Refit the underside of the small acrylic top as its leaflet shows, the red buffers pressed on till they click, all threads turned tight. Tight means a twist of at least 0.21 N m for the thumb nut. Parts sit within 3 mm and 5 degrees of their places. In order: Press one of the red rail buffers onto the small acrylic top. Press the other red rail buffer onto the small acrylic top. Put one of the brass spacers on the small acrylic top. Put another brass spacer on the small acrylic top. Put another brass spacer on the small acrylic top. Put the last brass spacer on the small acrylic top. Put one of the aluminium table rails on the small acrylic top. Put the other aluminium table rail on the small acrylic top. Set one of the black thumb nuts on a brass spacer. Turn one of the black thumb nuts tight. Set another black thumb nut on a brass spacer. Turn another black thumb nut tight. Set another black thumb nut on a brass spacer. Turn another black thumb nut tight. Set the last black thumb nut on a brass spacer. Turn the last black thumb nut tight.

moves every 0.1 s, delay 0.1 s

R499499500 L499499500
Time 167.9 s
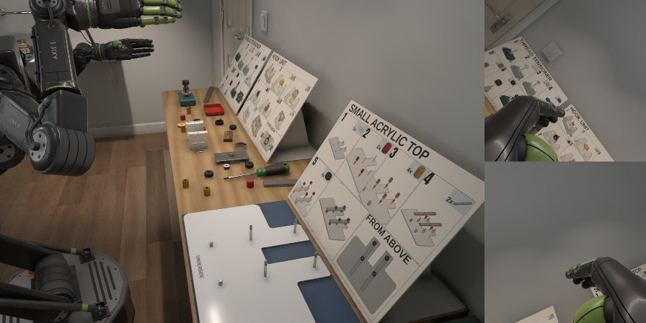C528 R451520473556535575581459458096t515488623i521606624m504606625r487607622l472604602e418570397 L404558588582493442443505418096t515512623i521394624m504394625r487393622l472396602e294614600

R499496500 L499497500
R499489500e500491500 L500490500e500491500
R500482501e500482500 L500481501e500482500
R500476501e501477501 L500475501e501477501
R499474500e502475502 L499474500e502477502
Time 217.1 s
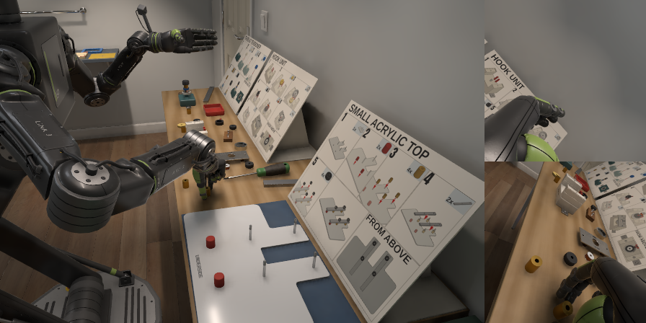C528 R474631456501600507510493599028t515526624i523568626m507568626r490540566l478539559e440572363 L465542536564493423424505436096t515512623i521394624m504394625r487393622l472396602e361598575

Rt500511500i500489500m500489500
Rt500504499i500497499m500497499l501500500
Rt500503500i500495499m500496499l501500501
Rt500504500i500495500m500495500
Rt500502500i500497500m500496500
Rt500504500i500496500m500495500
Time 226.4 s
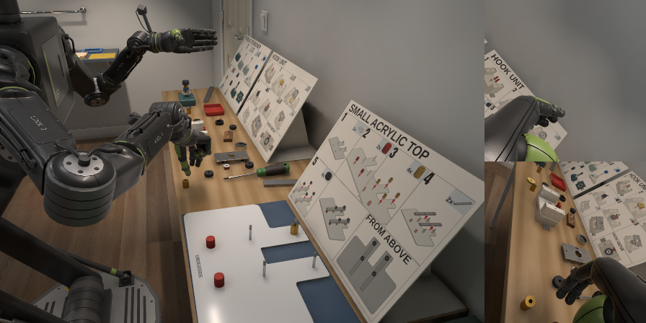C528 R463615462502600507530493595028t515525625i523568625m506568625r490540566l478539559e441568362 L465542536564493423424505436096t515512623i521394624m504394625r487393622l472396602e362598576

R490511506
R497503501
hold
hold
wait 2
R500499499
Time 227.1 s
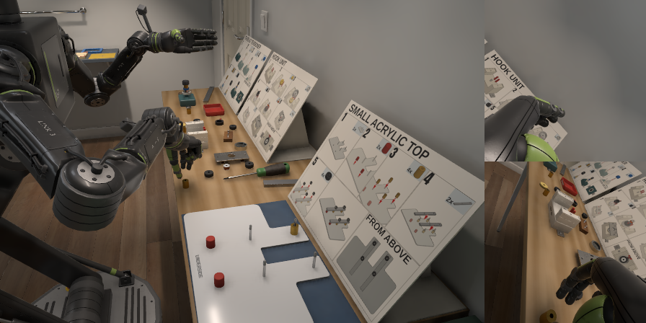C528 R457620466502600507528493596028t515525625i523568625m506568625r490540566l478539559e442572364 L465542536564493423424505436096t515512623i521394624m504394625r487393622l472396602e362598576

hold
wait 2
R499507499
R500514499
R500516500
R500516501
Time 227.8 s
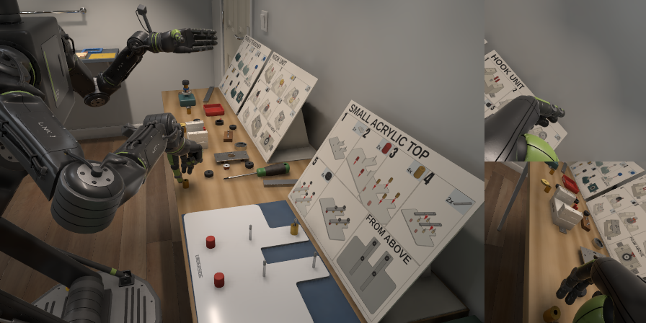C528 R458624466502600507528493596028t515525625i523568625m506568625r490540566l478539559e441574364 L465542536564493423424505436096t515512623i521394624m504394625r487393622l472396602e362598576

R499515501
R499513500
R499507500
hold
R500499499500500499500
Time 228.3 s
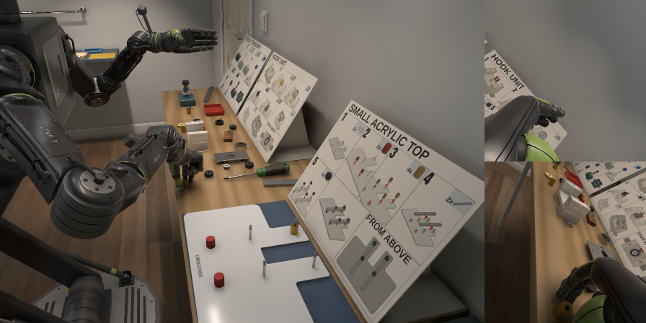C528 R458631466502600507527493596028t515525625i523568625m506568625r490540566l478539559e440577365 L465542536564493423424505436096t515512623i521394624m504394625r487393622l472396602e362598576

hold
Rt500501499
Rt500508499i500495500m500494499
Rt500503499i500498500m500498499
Rt501507499i500498500m500497499r500500499l501500499
Rt500503500i500496500m500496500r500500501l501500500
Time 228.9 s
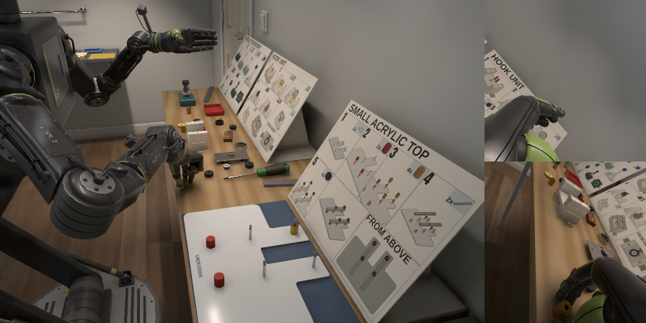C528 R458631466502600507527493596020t515530624i523565625m506565625r490540566l478539559e440577365 L465542536564493423424505436096t515512623i521394624m504394625r487393622l472396602e362598576

Rt500502501m500496501
Rt500501501i500495500r500500501
Rt500503500i500495500m500496500
Rt500505500m500495500
Rt500505498i500498499m500497499r500500499
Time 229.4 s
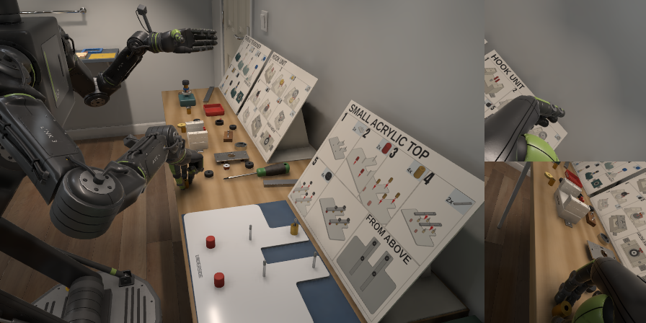C528 R458631466502600507527493596014t515532625i523560626m506561626r490540566l479539559e440577365 L465542536564493423424505436096t515512623i521394624m504394625r487393622l472396602e362598576

Rt501512496i499496498m500496497r500500497l500500498
Rt502517494i499493497m500493496
Rr500500497l500500497
Rm499492497r500500497
Rt501515495l501500498
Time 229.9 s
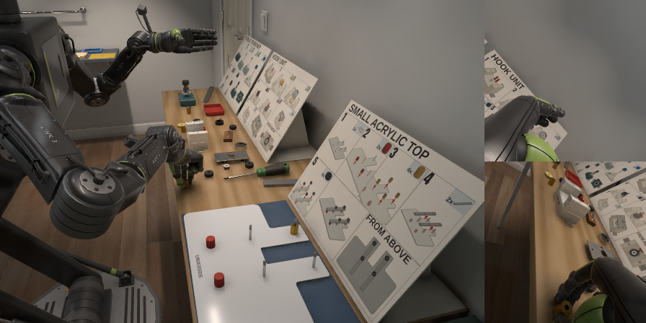C528 R458631466502600507527493596010t516535624i524559625m507560625r491540563l479540557e440577365 L465542536564493423424505436096t515512623i521394624m504394625r487393622l472396602e362598576

Rr500500497l501501498
R499496500m500491496l500501498
R500482499500501500500r499500497l500500498
R502466496500503500500l500500498
R509458488500507500500r500501497l500500498e503477489
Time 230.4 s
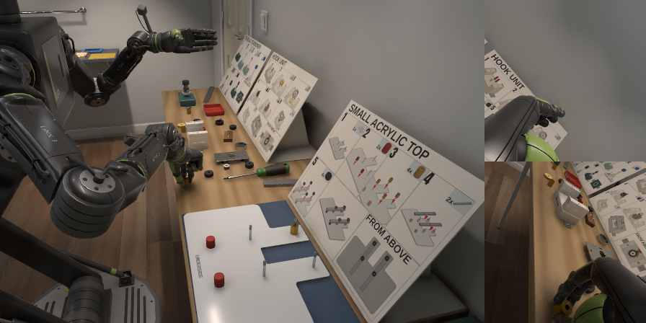C528 R458628466502600507528493596009t516536624i524558625m506560625r490540560l479540554e440576365 L466542536564493423424505436096t515512623i521394624m504394625r487393622l472396602e362598576

R517458479500511500500
R526466470501515500500
R533478463500517500500t500514495r499501499l500501499
R537488460500518500500
R538494459500518500500
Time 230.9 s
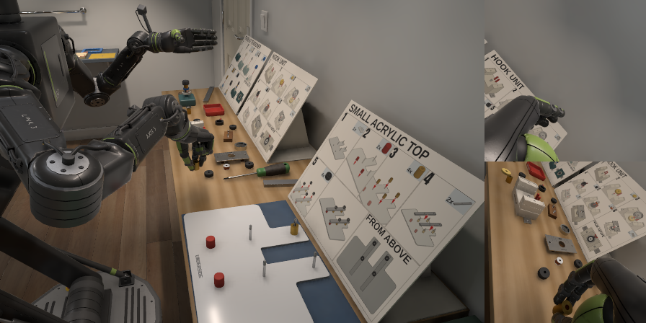C528 R470610454504600506549493587009t516536624i524558625m506560625r490541557l479541552e437564356 L465542536564493423424505436096t515512623i521394624m504394625r487393622l472396602e361598575

R537498459500518500500r500502499
R538500459500518500500
R538500459500518500500
R537500459500518500500
R537500460500518500500
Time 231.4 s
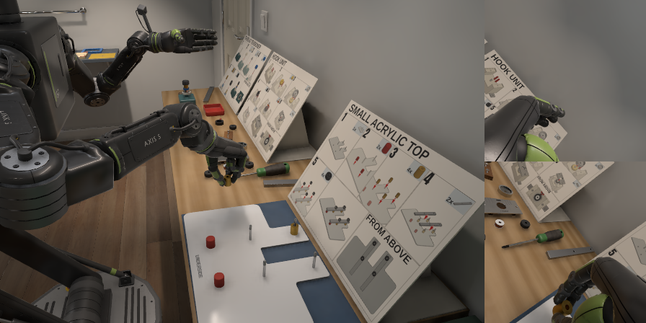C528 R491609431505600505575493565009t516536624i524558625m506560625r490543556l478541551e430559349 L465542536564493423424505436096t515512623i521394624m504394625r487393622l472396602e362598575

R537499460500518499500
R537499459499518499500e501497500
R537500459499518500500e505498503
R537500460500519500500e507500505
R537500460500518500500
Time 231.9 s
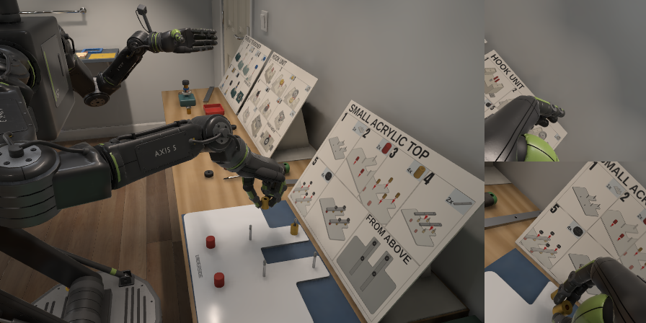C528 R513609409506600503593493536009t516536624i524558625m506560625r490543556l478541551e430558348 L466542536564493423424505436096t515512623i521394624m504394625r487393622l472396602e362598575

R537501460500516499500
R535503463500514499500
R527508471499510500500
R519511480499505499500
R509508491500502499500
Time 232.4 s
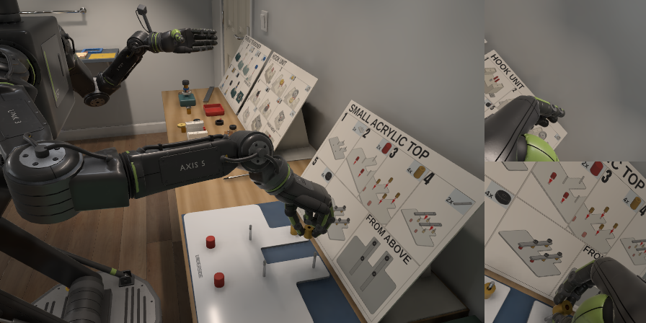C528 R532612388506600501599494509009t516536624i524558625m506560625r490543556l478541551e436560353 L466542536564493423424505436096t515512623i521394624m504394625r487393622l472396602e361598575

hold
hold
hold
hold
hold
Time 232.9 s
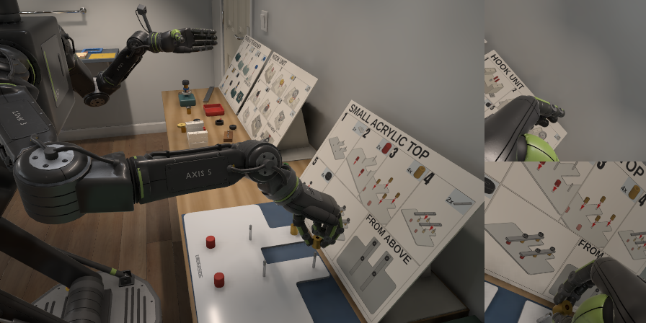C528 R535614386507600501600493507009t516536624i524558625m506560625r490543556l478541551e437561354 L465542536564493423424505436096t515512623i521394624m504394625r487393622l472396602e361598575

hold
R499498502
hold
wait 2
R498502501499500500500
R498505502498500500500
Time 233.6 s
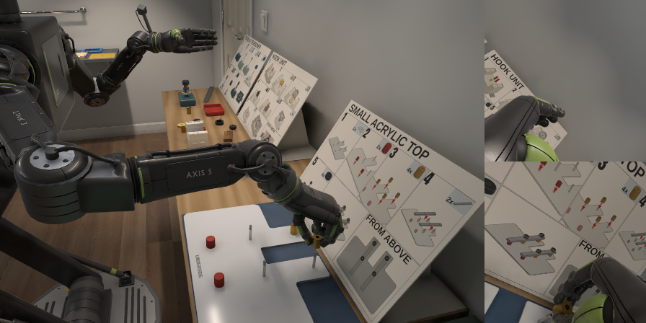C528 R535614386507600501600493507009t516536624i524558625m506560625r490543556l478541551e437561355 L466542536564493423424505436096t515512623i521394624m504394625r487393622l472396602e361597575

R498507502498500500500
R498507502498500499500
R499506500
R501504499499500500500
R500504499
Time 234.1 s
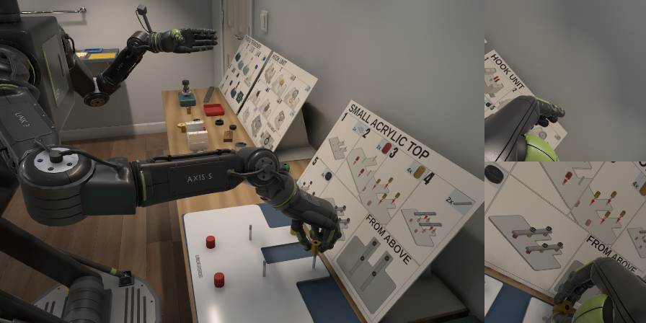C528 R535618386508600497599493507009t516536624i524558625m506560625r490543556l478541551e437563355 L466542536564493423424505436096t515512623i521394624m504394625r487393622l472396602e361597575

R499503501
R498501501t499514495
hold
hold
hold
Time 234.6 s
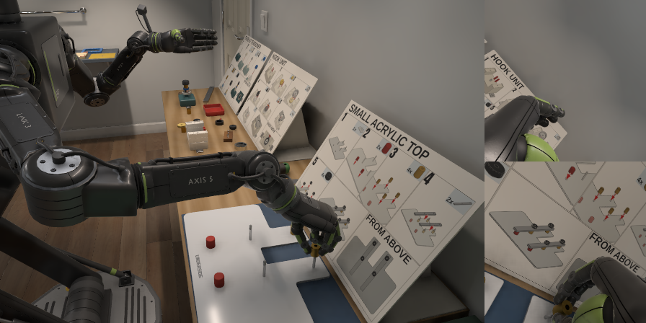C528 R535620386507600497599493507009t515536624i524558625m506560625r490543556l478541551e437563356 L466542536564493423424505436096t515512623i521394624m504394625r487393622l472396602e361597575

R499506500
R499513500
R499516501
R499515500
R499512500
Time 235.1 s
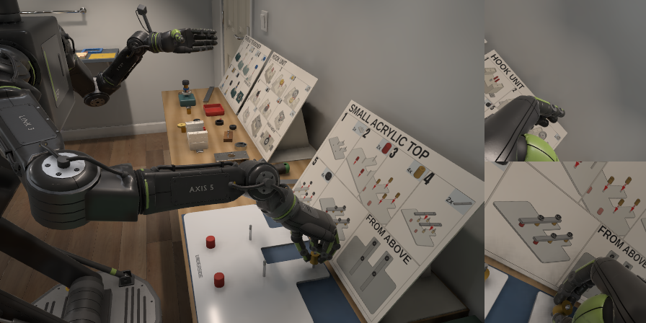C528 R535626387507600497599493507009t515536624i524558625m506560625r490543556l478541551e438565357 L466542536564493423424505436096t515512623i521394624m504394625r487393622l472396602e361597575

R499507501
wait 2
R499500500t500510497i499495499m500493497
Rt500503499i500498499m500497499
Rt500499500i500501500m500501500
Rt500497500i500504500m500503500 L499499500
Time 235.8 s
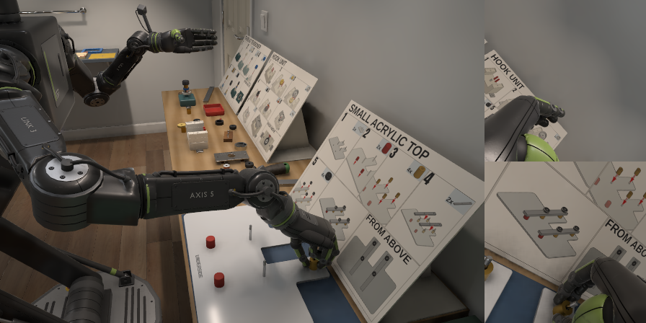C528 R535629387508600497599493507010t515535624i524558625m506561625r490543556l478541551e438567357 L465542536564493423424505436096t515512623i521394624m504394625r487393622l472396602e361597575

Rt500495500i500505500m500505500
Rt500493500i500508500m500506500r500498504l500499502
Rt500492500m500504500r500499503l501498505
Rt500492501i500503501r500498507l500499504
Rt500493501r500500504
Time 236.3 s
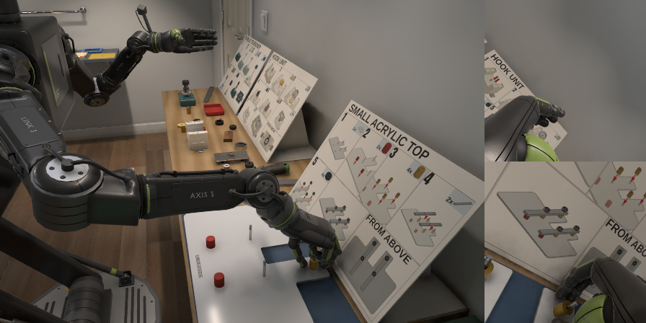C528 R535629387507600497599493507023t515529623i524567625m506567625r490542559l478540554e438567357 L465542536564493423424505436096t515512623i521394624m504394625r487393622l472396602e361598575

Rt500494501m500499500r500499503l500500502
Rr500500502
Rr500500502
Rt500496501r500500502l500500502
R499498500t500495501i500502500m500502500r500500502
R499487500502500500500
R499475499504501500500r500499501l501500501e498488493
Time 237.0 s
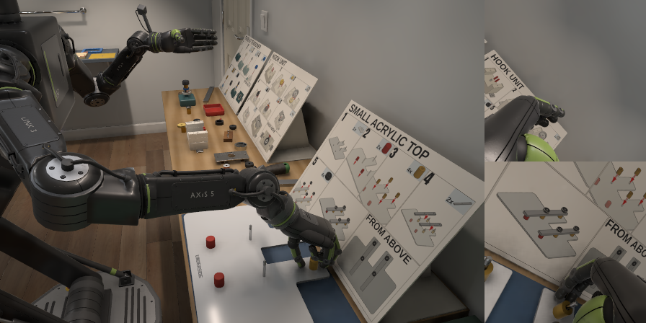C528 R535629387507600497599493507028t515524624i524567626m506567625r490541565l478540558e438567358 L465542536564493423424505436096t515512623i521394624m504394625r487393622l472396602e361598575

R498474499509502501500t500502500
R497480499514503501500t500504500
R497485501517503501500
R496487502517503501500
R495489503517503501500
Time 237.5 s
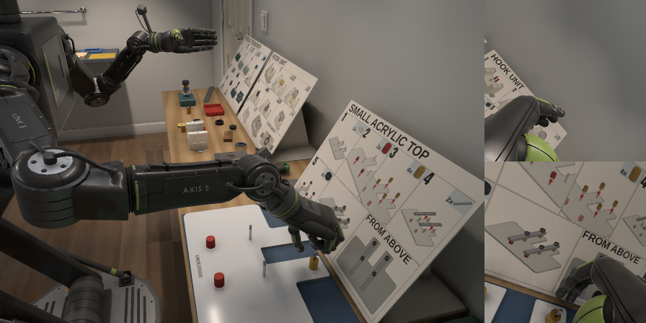C528 R534618387506598516600494502029t515524625i524568626m506569625r490540566l479540559e435563354 L465542536564493423424505436096t515512623i521394624m504394625r487393622l472396602e362598576

R493491504517503501500
R492492506517503501500
R491493507517503500500
R491494506517503500500
R491495507517503500500
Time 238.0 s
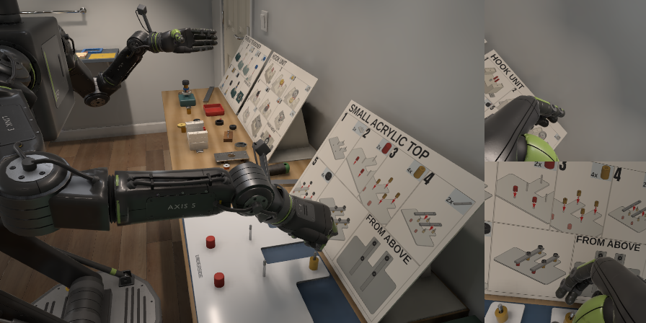C528 R530614391506588546600496494028t515525625i524568626m506569625r490540566l479540559e431563350 L465542536564493423424505436096t515512623i521394624m504394625r487393622l472396602e362598576

R491496507517504499500
R490497507517504499500
R490497507516504499500
R490497508515503499500
R490498508514503499500
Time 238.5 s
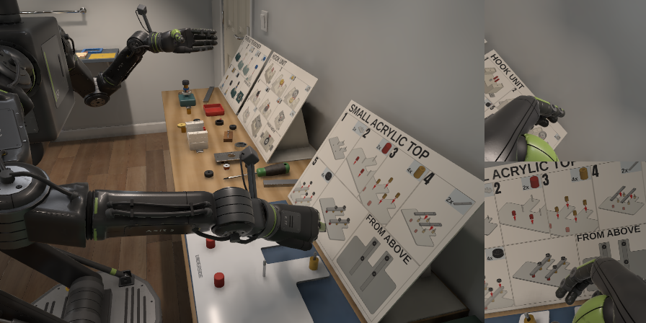C528 R526612396511570571599499486028t515525625i524568626m506569625r490540566l479540559e424565346 L465542536564493423424505436096t515512623i521394624m504394625r487393622l472396602e362598576

R491498508511503499500
R494498505
R497498502502500500500
hold
hold
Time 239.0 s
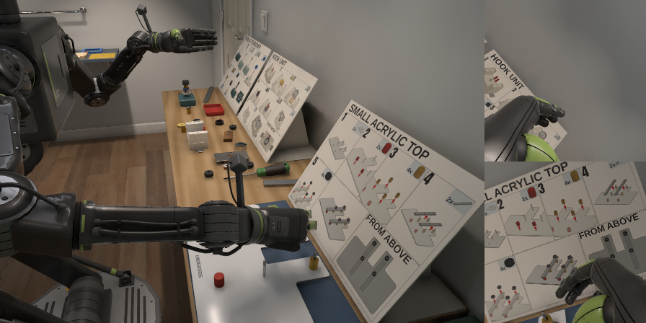C528 R523611399515557581598500482028t515525625i524568626m506569625r490540566l479540559e421567345 L465542536564493423424505436096t515512623i521394624m504394625r487393622l472396602e362598576

R499499501
B501505500
B502515500
B503526500
B504536500
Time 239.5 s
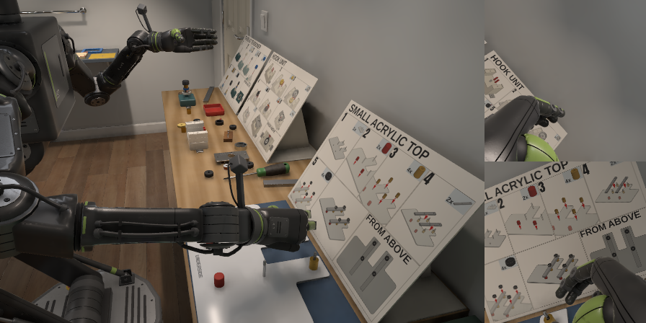C528 R523611400514557581598501482028t515525625i524568626m506569625r490540566l479540559e420568348 L465542537564494423423505436096t515512623i521394624m504394625r487393622l472396602e361598578

R498497504499500499500 B505544500
R499498502e501498500 B506552500
B507558500
B508562500
B508565500
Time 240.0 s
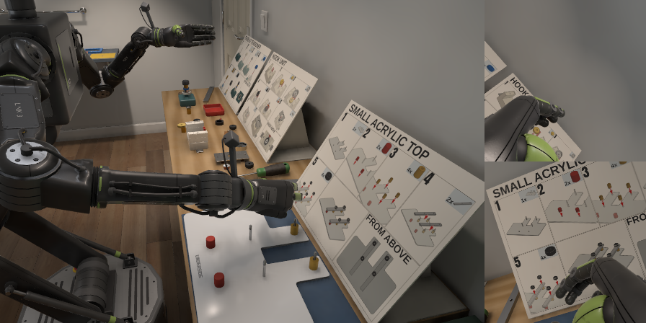C528 R519611427515557581598500482028t515525625i524568626m506569625r490540566l479540559e417567373 L462542564564493423424505436096t515512623i521394624m504394625r487393622l472396602e358597603

B508565500
B508564500
B508562500
B507559500
B506553500
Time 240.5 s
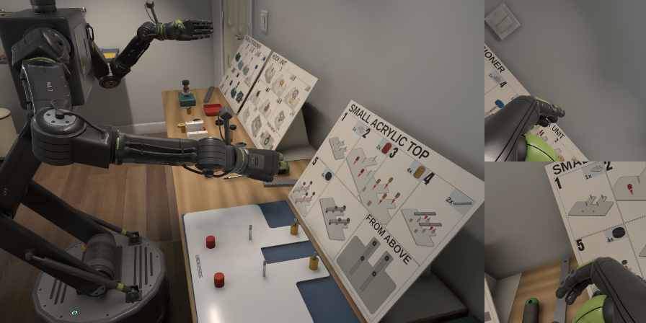C528 R515611462515557581598500482028t515525625i524568626m506569625r490540566l479540559e413567408 L458542599564493423423505436096t515512623i521394624m504394625r487393622l472396602e354598639

B505545500
B505536500
B504527500
B502517500
hold
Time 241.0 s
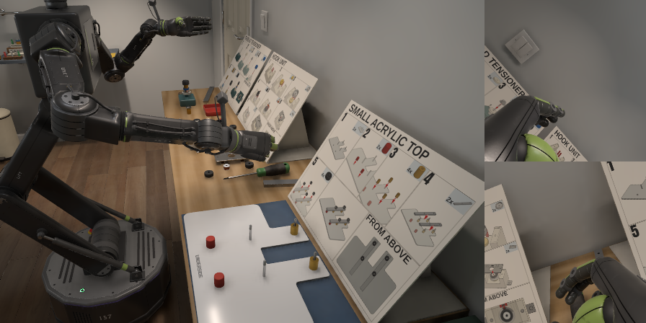C528 R512611486515558580598500482028t515525625i524568626m506569625r490540566l479540559e410567431 L454542623564493423423505436096t515512623i521394624m504394625r487393622l472396602e351598662

hold
hold
hold
hold
hold
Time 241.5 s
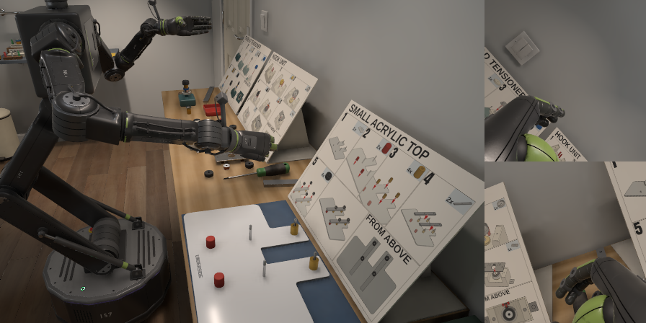C528 R512611486515557581598500482028t515525625i524568626m506569625r490540566l479540559e410567433 L454542623564493423424505436096t515512623i521394624m504394625r487393622l472396602e350598663

hold
hold
hold
R492487508498498500500
R485477518496495500500
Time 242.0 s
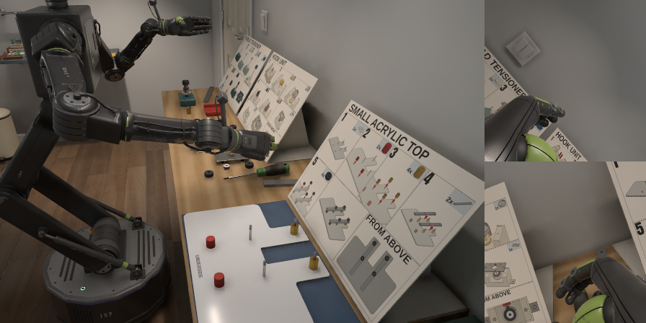C528 R512611487515557581598500482028t515525625i524568626m506569625r490540566l479540559e410567433 L454542624564493423424505436096t515512623i521394624m504394625r487393622l472396602e350598663

R476478528492491500500
R470485536489488500500
R469490538488487500500
R469494537488486499500
R470496536488486499500
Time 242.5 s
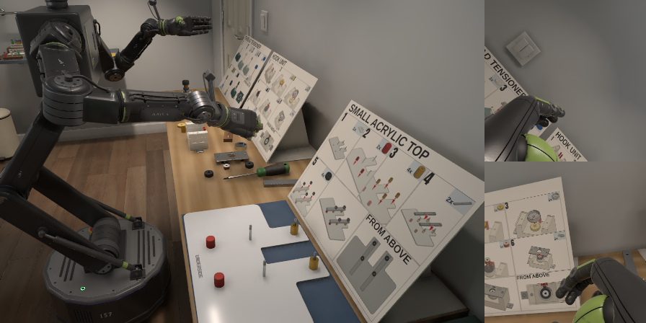C528 R499603502501569572600498500028t515525625i524568626m506569625r490540566l479540559e409557430 L454542624564493423424505436096t515512623i521394624m504394625r487393622l472396602e350598663

R470497537488486498500
R470498537488486497500
R469498536488486497500
R469497537489486496500
R470498536489486495500
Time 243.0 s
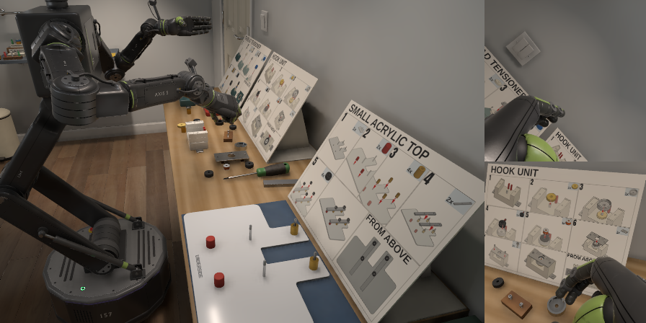C528 R482602521488584553596497526028t515525625i524568626m506569625r490540566l479540559e413558432 L454542624564493423424505436096t515512623i521394624m504394625r487393622l472396602e350598663

R469498537489486495500
R468498537489487495500
R468498536490487494500
R468499535490486493500e523510523
R468500536490486492500e525511527
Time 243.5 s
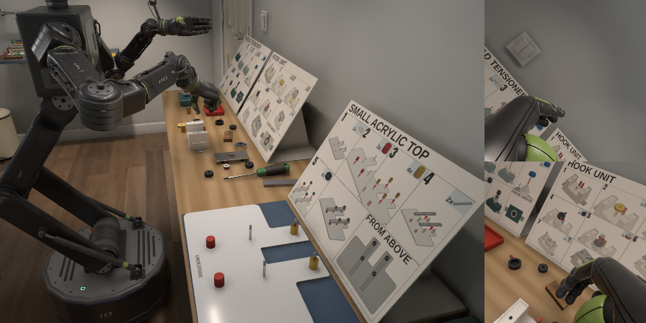C528 R465602539486594532586496551028t515525625i524568626m506569625r490540566l479540559e422565441 L454542624564493423424505436096t515512623i521394624m504394625r487393622l472396602e350598663

R469501536491487492500e526513533
R468505536492487492500
R469510534492487492500
R471520532493488492500
R475530527494489492500
